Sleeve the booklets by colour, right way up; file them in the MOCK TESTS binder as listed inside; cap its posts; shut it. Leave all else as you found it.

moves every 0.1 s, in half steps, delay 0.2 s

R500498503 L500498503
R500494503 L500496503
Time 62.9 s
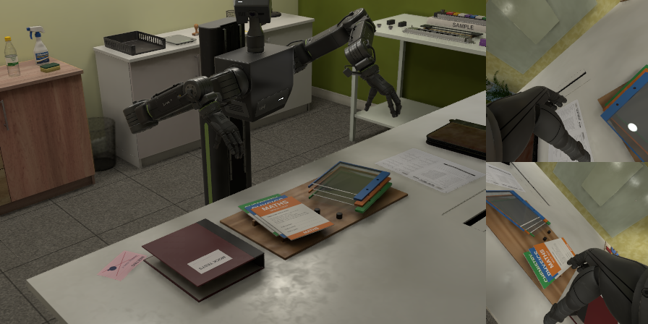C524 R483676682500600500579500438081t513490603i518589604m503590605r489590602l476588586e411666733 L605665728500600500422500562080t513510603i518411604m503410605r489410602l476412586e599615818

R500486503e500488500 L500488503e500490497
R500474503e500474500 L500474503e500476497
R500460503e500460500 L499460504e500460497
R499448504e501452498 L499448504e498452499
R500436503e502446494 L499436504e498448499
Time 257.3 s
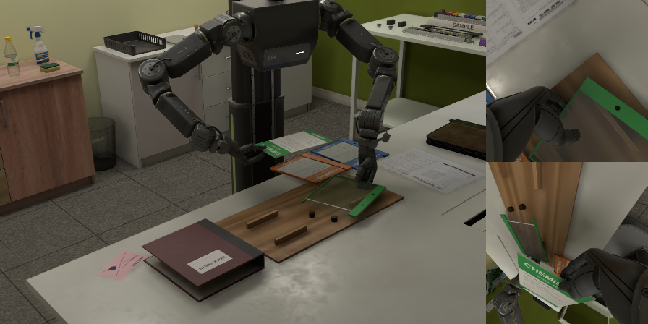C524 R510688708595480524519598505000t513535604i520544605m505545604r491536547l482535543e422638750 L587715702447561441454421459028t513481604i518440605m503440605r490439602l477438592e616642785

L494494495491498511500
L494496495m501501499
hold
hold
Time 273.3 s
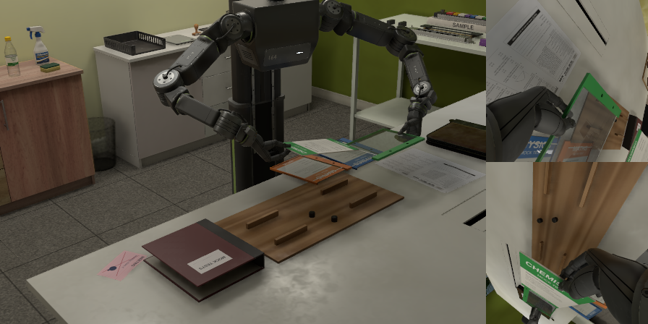C524 R528679690596496528506600492000t513535604i520544605m504545604r491536547l482535543e436644738 L627693746417508445468412535000t513464604i516449605m501454604r490458601l477454592e645638847

B499472506
B499465508
R494500500 B499458509
B499452510
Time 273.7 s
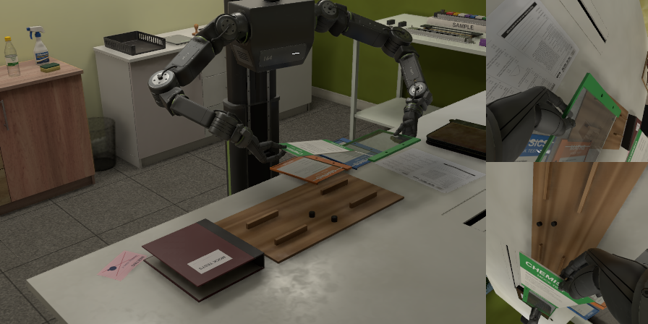C524 R523679687596497529506600492000t513535604i520544605m504545604r491536547l482535543e430644733 L621693744418508444468412535000t513464604i516449605m501454604r490458601l477454592e638638845

B499447512
B500442513
B500438514
B499435514
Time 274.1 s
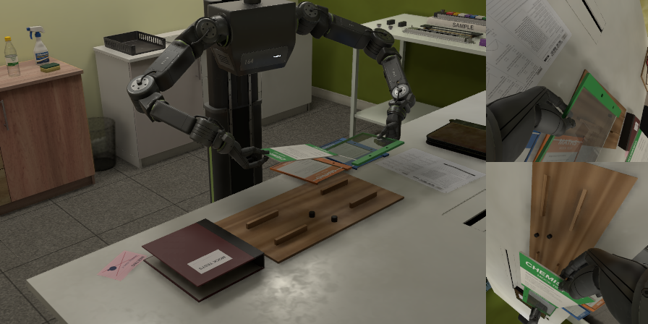C524 R509679677595497532506600492000t513535604i520544605m504545604r491536547l482535543e415644720 L606693738420508441467412534000t513464604i516449605m501454604r490458601l477454592e619638839

B499433515
B499431515
B499431515
B499432515
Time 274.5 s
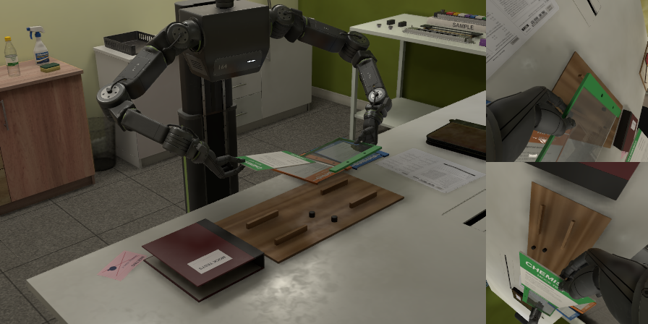C524 R491679663593496536507600493000t513535604i520544605m504545604r491536547l482535543e395644702 L585693727422508438465412532000t513464604i516449605m501454604r490458601l477454592e594638830

B500434515
B500437514
B499440513
B499444512
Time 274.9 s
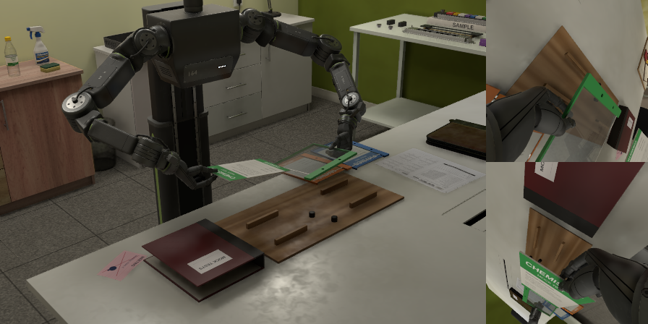C524 R472679647591496540507600493000t513535604i520544605m504545604r491536547l482535543e375644682 L563693716425508434464412531000t513464604i516449605m501454604r490458601l477454592e567638819

B499450511
B500456510
B500462509
B500469507
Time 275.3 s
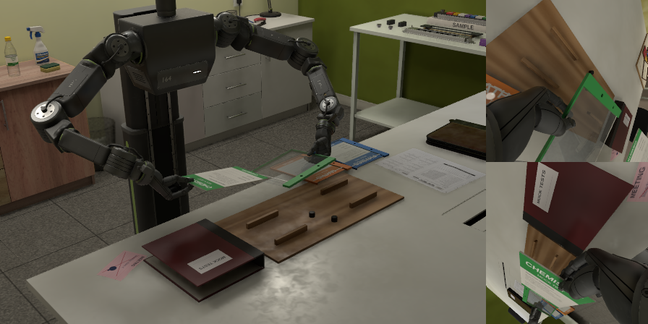C524 R457679633590496544507600494000t513535604i520544605m504545604r491536547l482535543e359644665 L545693705428508431462412529000t513464604i516449605m501454604r490458601l477454592e546638808

Rt506538473i493477487m500484491 B499477505
B499485503
B500493502
Ri493478487m500483490
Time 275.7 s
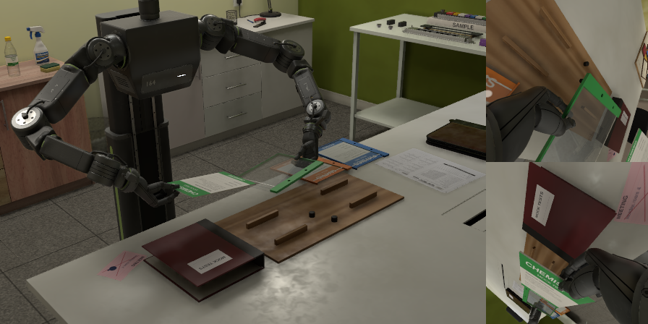C524 R449680625589496546508600494000t513535604i520544605m504545604r491536547l482535543e350644654 L536693699429508430462412528000t513464604i516449605m501454604r490458601l477454592e534638802

hold
hold
hold
Lt499463473i500527485r500501500
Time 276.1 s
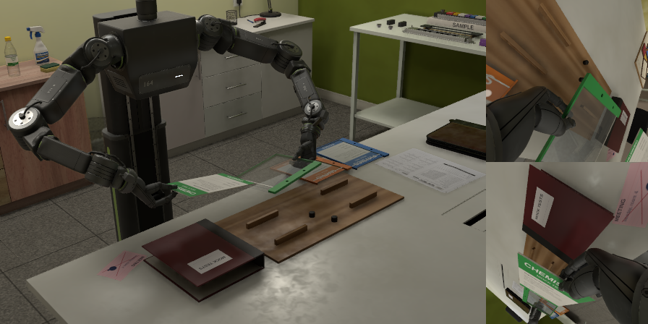C524 R449679624589496546507600494000t512535604i520544605m504545604r491536547l482535543e349644653 L535693699430508429462412528000t513464604i516449605m501454604r490458601l477454592e532638802

hold
hold
hold
R511512509501498498500 L499502502498500506500r500500499
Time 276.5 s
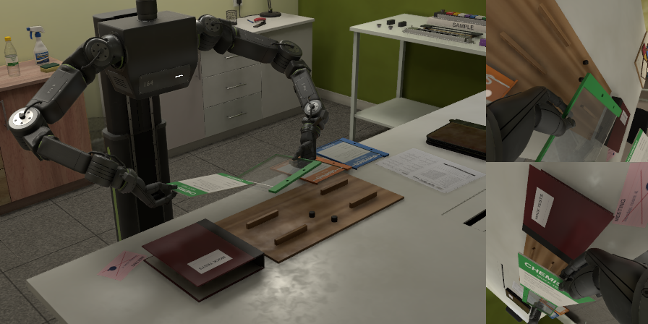C524 R448679624589496546507600494000t512535604i520544605m504545604r491536547l482535543e349644653 L535693699430508430462412528000t513464604i517449605m501454604r489457602l477454592e532638802

R520522517500496497500 L499506502496500510500
R518520516 L502510501495502515500r501502499
R511510509 L502510501495502515500i500526486r501504498
hold
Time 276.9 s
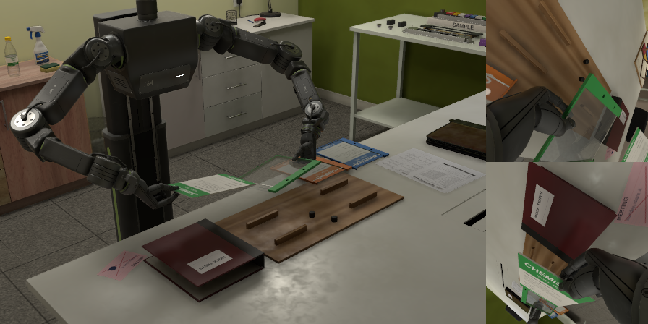C524 R450681626588496547508599494000t512535604i520544605m504545604r491536547l482535543e351645653 L535693699429505429464411529000t513464604i517449605m501454604r489456601l477454592e532639801

hold
L497498500499500502500
hold
hold
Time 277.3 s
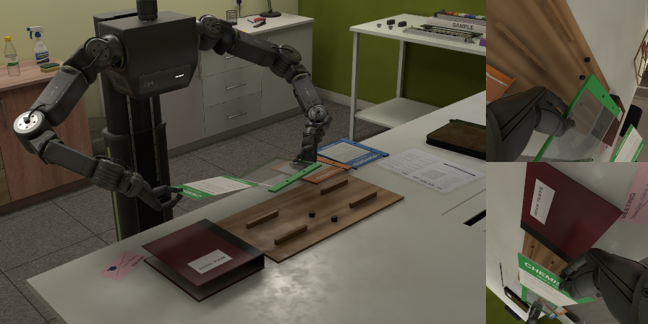C524 R452683627588496548508599494000t512535604i520544605m504545604r491536547l482535543e352646653 L535695699429500430470410531000t513464604i516450605m501454604r489457601l477454592e531641800

hold
hold
R501516514500502494500
R506532529501504490500
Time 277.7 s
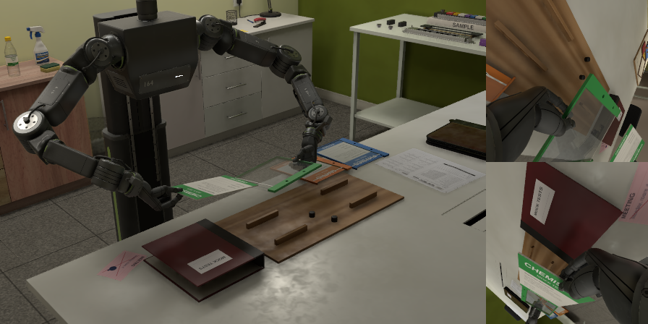C524 R452683626588496548508599494000t512535604i520544605m504545604r491536547l482535543e352646653 L535695699429499430470410531000t513464604i516449605m501454604r489457601l477454592e531641800

R518536540
R527528539
R525522529500500497500
R514520517
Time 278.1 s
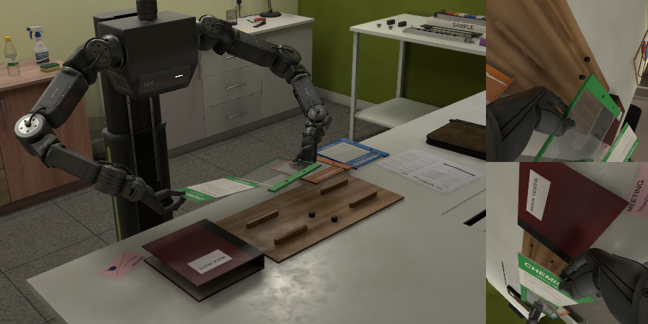C524 R454688631588492546512599494000t512535604i520544605m504545604r491536547l482535543e351649655 L535695699429499430470410531000t513464604i516449605m501454604r489457601l477454592e531641800

R505520507
R502518504i493477486m500483490
R502512501
hold
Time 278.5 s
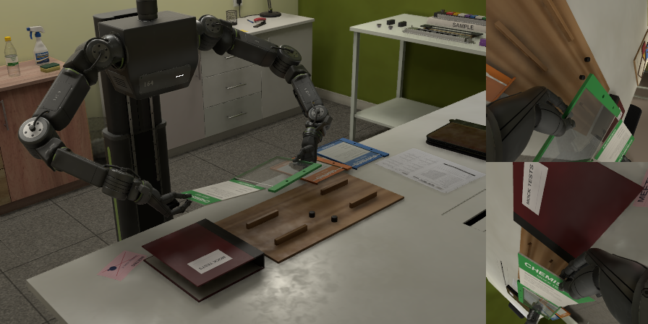C524 R457692634588492546513599494000t512535604i520544605m504545604r491536547l482535543e354653656 L535695699429499430470410531000t513464604i516449605m501454604r489457601l477454592e531641800

Lt500462472i500526486r501502499
hold
hold
R496504505501500498500
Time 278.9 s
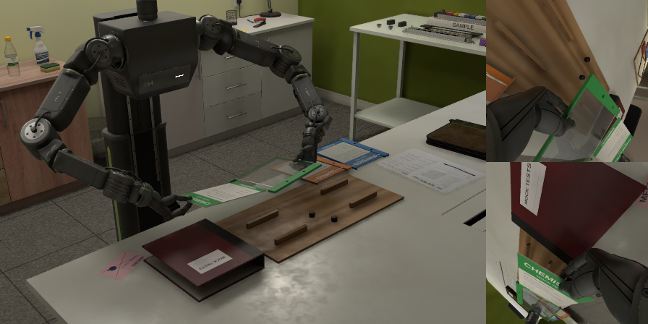C524 R457693634588492546513599494000t512535604i520544605m505545604r491536547l482535543e354653657 L535695699429499430470410531000t513464604i517450605m501454604r489457601l477454592e531641800

R496508507
R494510510
R494506513500500497500
R502506515503498497500
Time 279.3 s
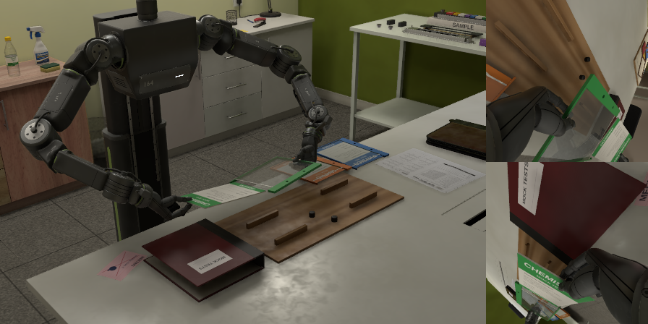C524 R457694634588491546513599494000t512535604i520544605m505545604r491536547l482535543e354654657 L535695699429499430470410531000t513464604i517450605m501454604r490457601l477454592e531641800

R515508516504494495500
R529514512507490495500
R536516510510488495500
R539514510511488496500
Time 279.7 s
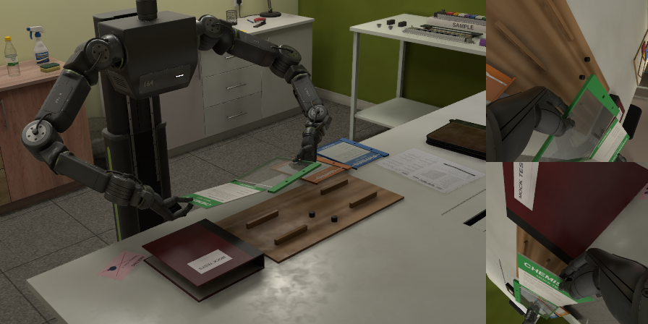C524 R458696637587489548515599496000t512535604i520544605m505545604r491536547l482535543e355655658 L535695699429500430470410531000t513464604i517450605m501454604r490457601l477454592e531641800

R533510510511490499500
R522504508
hold
hold
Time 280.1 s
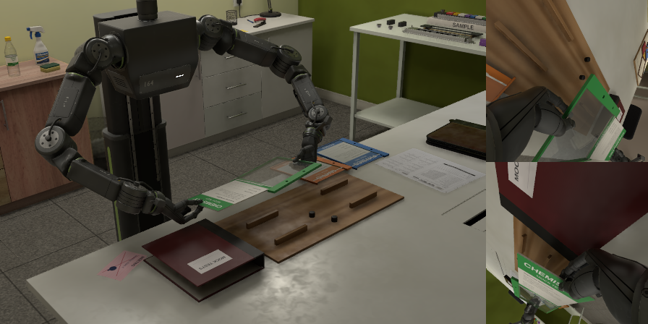C524 R465698638583484553516599504000t512535604i520544605m505545604r491536547l482535543e365660657 L535695699429499430470410531000t513464604i517450605m501454604r490457601l477454592e531641800

R499498502
hold
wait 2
R512502505503494497500 L492498493
R526508510504488495500 L483500486
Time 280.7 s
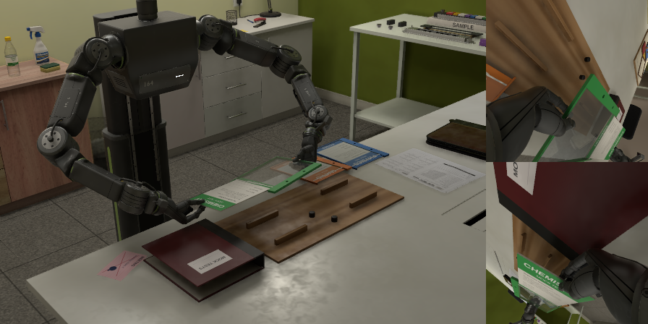C524 R465698639583484553516599504000t512535604i520544605m505545604r491536547l482535543e365660657 L535695699429499430470410531000t513464604i517450605m501454604r490457601l477454592e531641800

R541510517505488494500 L476500476
R543508524505490494500 L471500469
R540504530 L466500465500500500500
R535500536 L464500466
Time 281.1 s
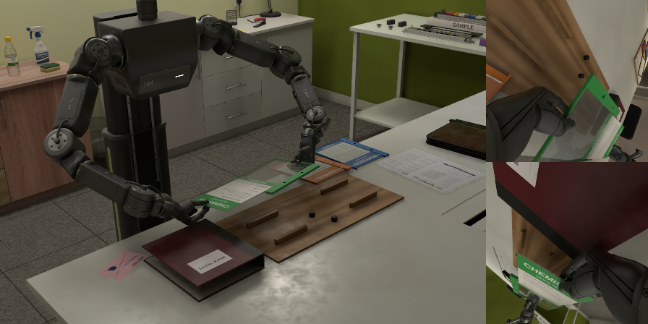C524 R470700640580481557518598507000t512535604i520544605m505545604r491536547l482535543e373662657 L532695696429499430470410531000t513464604i517450605m501454604r490457601l477454592e531642798

R532496539 L464500466
R531496538 L464498466
R528496532 L470500471
R520498526t505530482i495482490m499486492 L477500477
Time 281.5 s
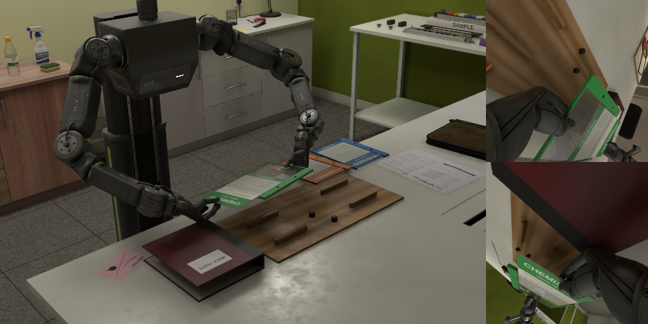C524 R477700646578480559519598509000t512535604i520543605m505545604r491536547l482535543e376664658 L526695689429499430470410531000t513464604i517450605m501454604r490457601l477454592e532644794

Rt501511496i498493498m500495498 L485500487496500505500
R503498508t500499500i500501500m500501500 L491500495493502508500
Ri500501500m499502500
Rt500500499i500502499m500503500 L497498500
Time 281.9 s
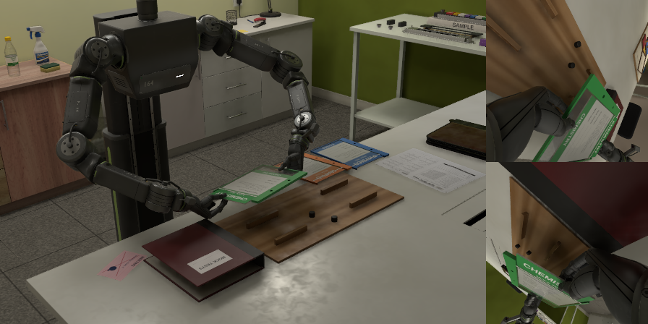C524 R480700650579480558519598509000t512534604i520544605m506545604r491536547l482535543e377664659 L523696686429499430471410531000t513464604i517450605m501454604r490457601l477454592e531645792

Rt500499499i500503500m500504501 L497496500497500500500
Rt500495499i500507500m500507501r500499501l500500501
Rt500489500i500512500m500515502l500498502 L497498500
Rt500491501i500509500m500516502r500500504l500499504
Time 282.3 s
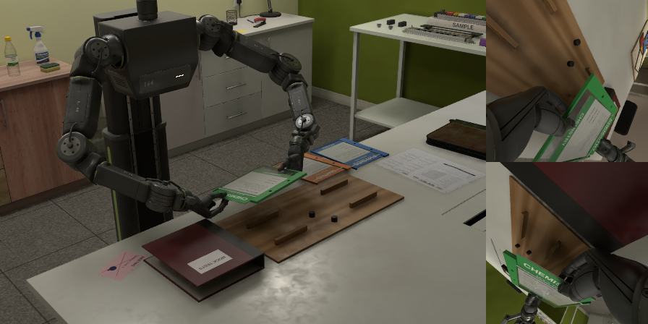C524 R480700650579479558519598509002t512531604i520546605m505547603r491536547l482535543e377665659 L523696686428495431474410533000t513465604i517450605m501454604r490457601l477454592e531646791

Rm500514502r500499503l500499503
Rm500510501r500499506 Lr500501500
R491494492496500505500m500505501l500500501
R474492472488500514500m500495500r500500504l500500501
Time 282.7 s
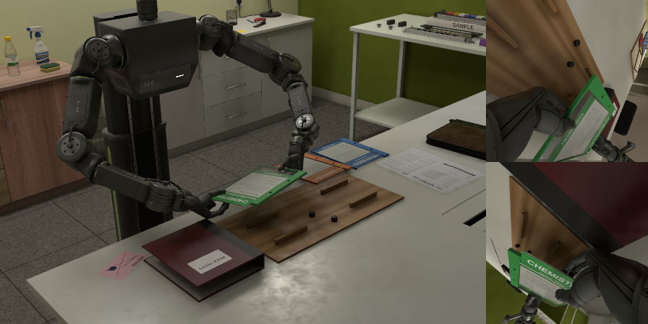C524 R480700650579480558519598509024t512522604i520557605m505560604r492535550l482533546e377664659 L523696686428495431473410534000t512465604i517450605m501454604r490457601l477454592e531647792

R457482455482500524500m500492500l500500501
R446470443478500528500r500500501l501500501
R442458436478500528500l501500501 L499494502496500507500
R440450432481500525500m500498500l500500501 L499492502490500521500
